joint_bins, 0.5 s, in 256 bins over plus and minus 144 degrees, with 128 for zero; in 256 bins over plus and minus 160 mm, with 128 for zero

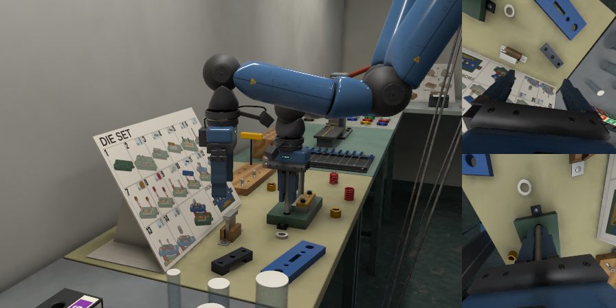R joints -40 17 73 0 -89 147, 430 78 69, 0 0 -100, 96 -29 0, 15. L joints 7 22 81 0 -103 -7, 565 272 162, 0 0 -100, 0 100 0, 94. Torso joints 807. Base. Camera 440 1158 450, 12 -96 -25, -99 -12 0

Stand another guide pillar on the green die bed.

128 129 125 128 131 128 1 128 128 127 128 128 128 255 128 128 128 128
